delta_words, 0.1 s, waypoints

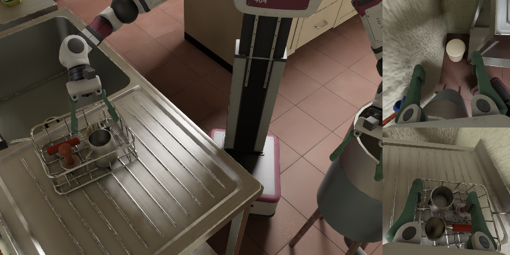R -258 743 644, 30 57 -76, -93 0 -36, 95. L 422 773 524, -36 73 -58, -86 -2 51, 100. Camera 896, 0 76 65, 100 0 0

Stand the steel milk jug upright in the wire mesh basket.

R left 11 up 34 away 27 tipaway 0 L right 0
